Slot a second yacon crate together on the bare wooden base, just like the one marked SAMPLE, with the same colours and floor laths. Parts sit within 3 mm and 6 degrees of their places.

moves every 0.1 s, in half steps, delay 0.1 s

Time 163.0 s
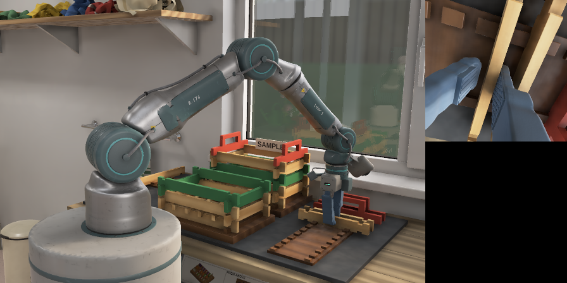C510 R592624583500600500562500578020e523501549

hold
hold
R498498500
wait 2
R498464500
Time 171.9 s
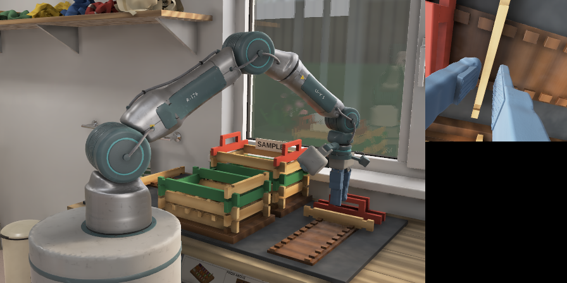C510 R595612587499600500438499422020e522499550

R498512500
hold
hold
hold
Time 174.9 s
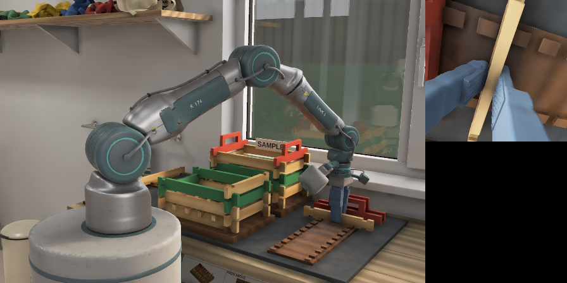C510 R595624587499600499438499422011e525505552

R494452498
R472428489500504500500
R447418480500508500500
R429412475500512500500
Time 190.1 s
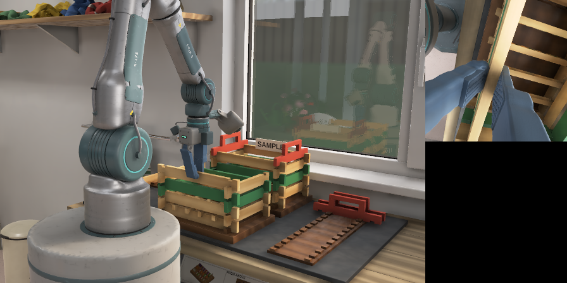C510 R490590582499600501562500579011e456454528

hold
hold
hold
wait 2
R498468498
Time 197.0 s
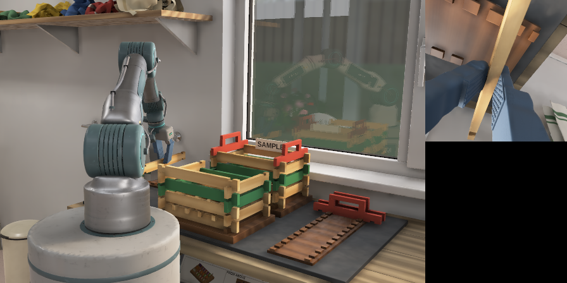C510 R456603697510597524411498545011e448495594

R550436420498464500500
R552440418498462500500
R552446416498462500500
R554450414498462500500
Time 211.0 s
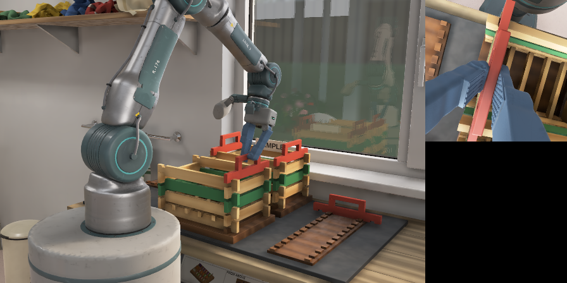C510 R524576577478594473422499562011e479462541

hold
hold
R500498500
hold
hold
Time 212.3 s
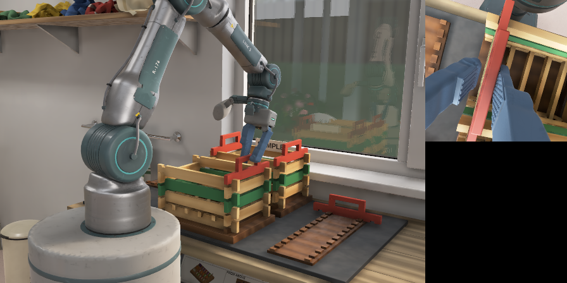C510 R524576578478594473422499562020e479463542

hold
R498466498
R502438500500498500500
R516432503502488498500
R534450506504476496500
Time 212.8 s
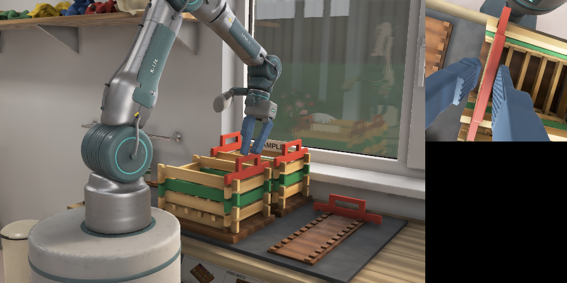C510 R525567578479594473420499560020e476461539

R551466512506468496500
R563480515506464496500
R571494517506462496500
R575502518508460496500
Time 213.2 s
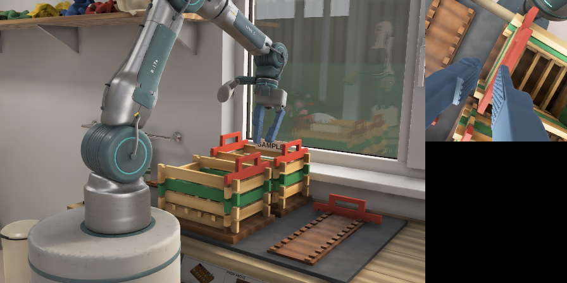C510 R538562581488596474408499538020e480462541

R577512520508462496500
R577518518508462496500
R577524520508462496500
R573528519510462498500
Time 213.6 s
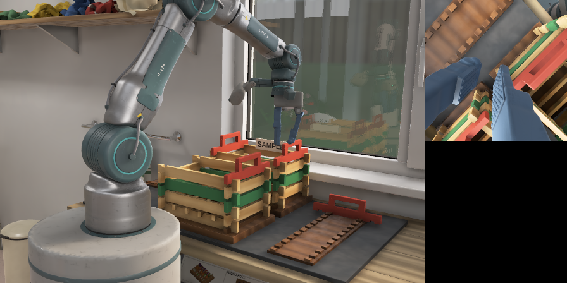C510 R552565585495597477401499514020e485466544

R571532519510462498500
R571536517510462498500
R569538519508462498500
R569540519508464500500
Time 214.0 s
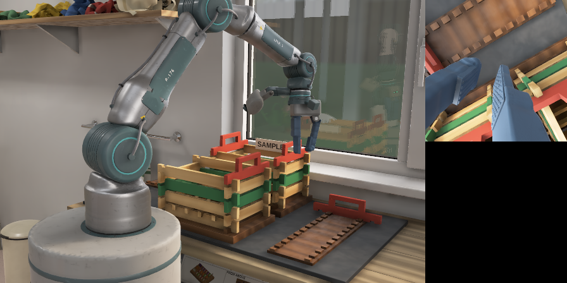C510 R567573589501598483401498487020e494472548

R567542519510464500500
R569544519510462500500
R567544517508462500500
R567546519508462502500
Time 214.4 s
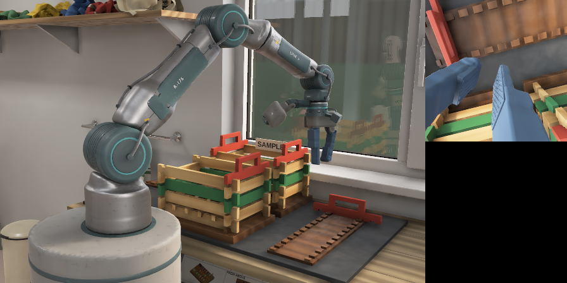C510 R584583594503599490410498457020e507484552

R567550519508462502500
R567552519508462502500
R561554519508462504500
R557552515508464504500
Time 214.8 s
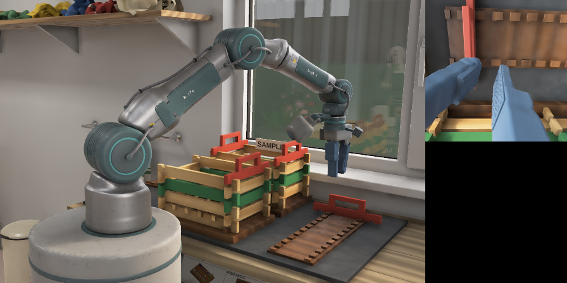C510 R596593598502600495422498437020e516495554

R549550512506468504500
R537544512506476502500
R520538507504486500500
R506526500
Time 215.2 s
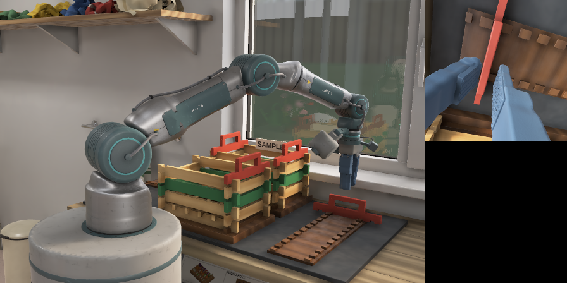C510 R606604601498600499438498422020e527513556

R498512500
hold
hold
hold
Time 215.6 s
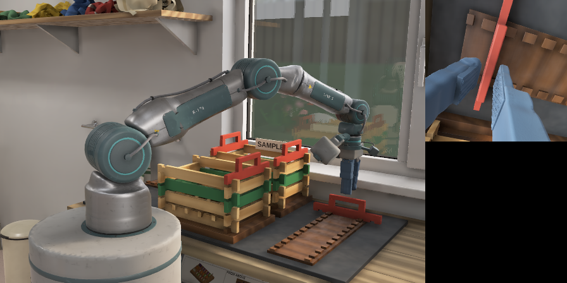C510 R606606601499600499438499422020e527514557

R498510498
R498524498
R496540498
R498546498
R498536500
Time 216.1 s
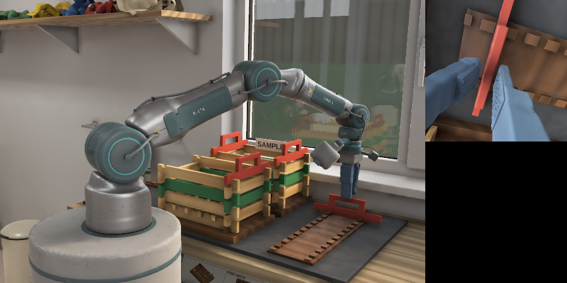C510 R606612601499600499438499422020e528517557

R500518502
hold
R498498500
hold
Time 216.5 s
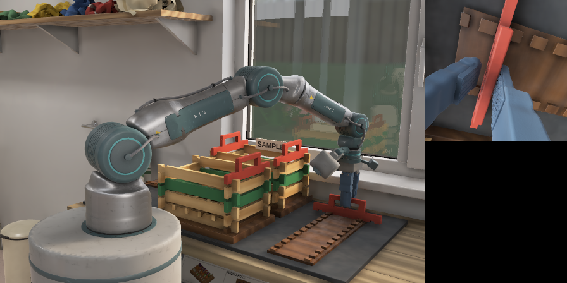C510 R606616601499600499438499422020e528519558

R498498500500500500480
hold
hold
R498496498
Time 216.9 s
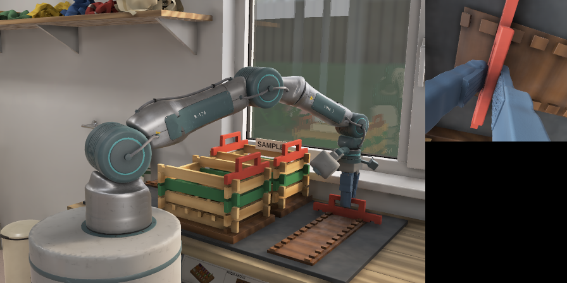C510 R606617601499600499438499422011e529519558

hold
hold
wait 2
R496476498
R494450498
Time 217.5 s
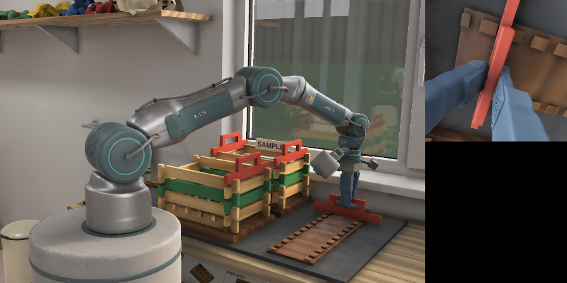C510 R607616601499600499438499421011e528518557

R484418501500504500500
R472402503500510500500
R466390504500514500500
R462390502500518500500
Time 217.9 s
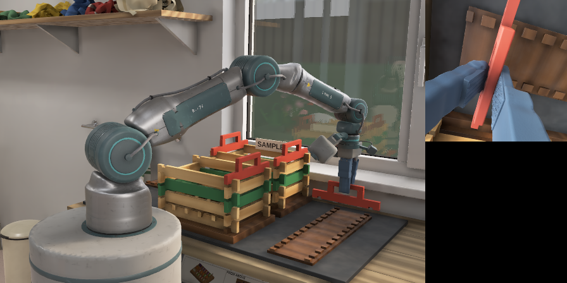C510 R603600602500600500434499425011e523506556

R458392502500524502500
R456394500500528502500
R452396498500532502500
R448398496500534500500
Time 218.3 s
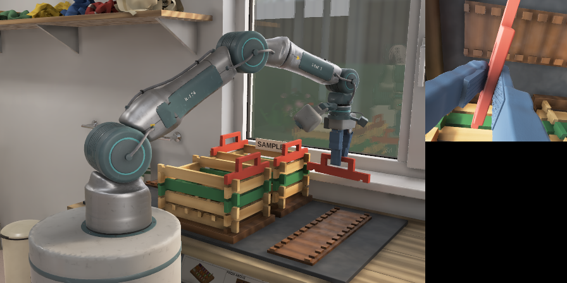C510 R596581602499600500424499435011e517495554

R440402495500536500500
R430410497500534500500
R416426502500532502500
R402446507500530502500
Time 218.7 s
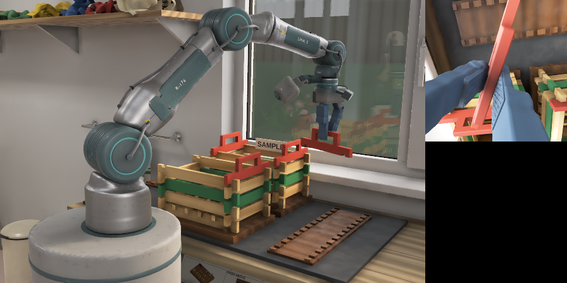C510 R585561601500600500410500456011e505481550

R393468513500526502500
R389484515500524502500
R389496515500522502500
R387504515500520502500
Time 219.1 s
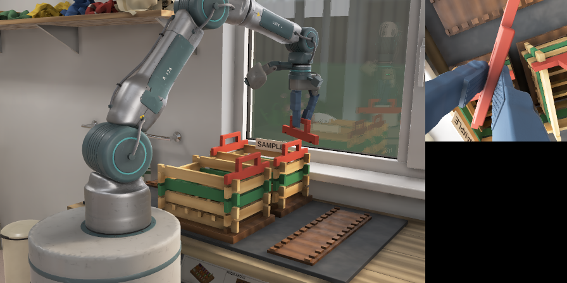C510 R564553604500600500403500475011e490469546

R387508515500520502500
R389508515502520502500
R389510515502522502500
R389510515502524502500
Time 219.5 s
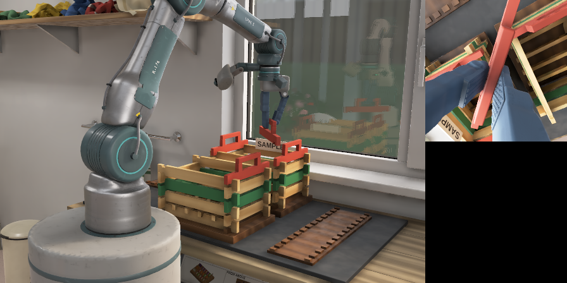C510 R538555607500600500400500492011e474461542

R389512517500528502500
R391512517500530502500
R391514517502532502500
R391514515502534502500
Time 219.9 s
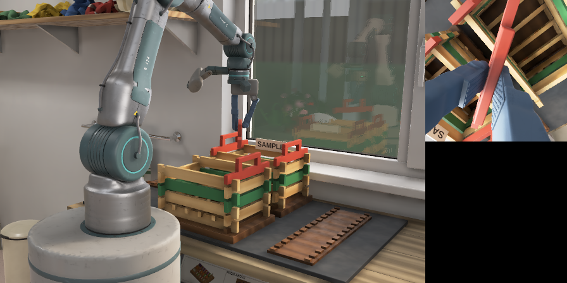C510 R516559611500600499401500513011e464457539

R391514515502536502500
R391518517500538502500
R393520517502538502500
R399524515502538502500
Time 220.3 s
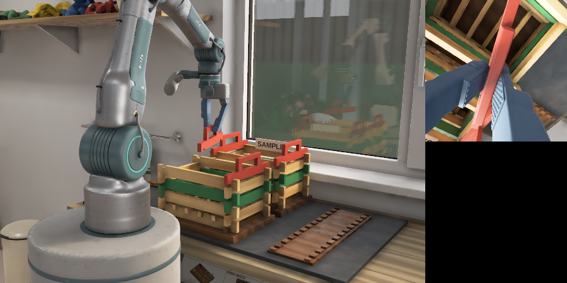C510 R496562614500600499407500535011e458456537

R415524512502538502500
R432526509502534502500
R460526504500522502500
R486524499
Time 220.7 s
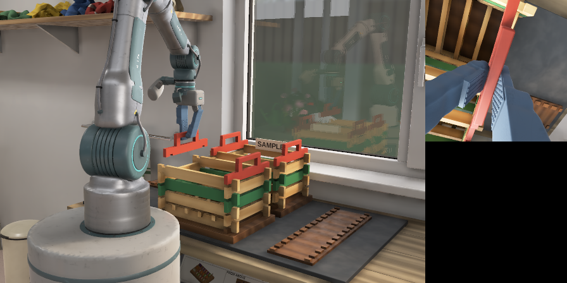C510 R478568617500600500419500559011e454456538

R500514498
hold
hold
R498498496
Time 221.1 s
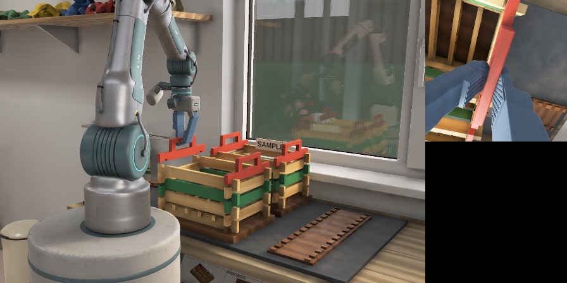C510 R476571617499600500422500562011e454456540

hold
R500506496502500500500
R500514496502498500500
R500520496
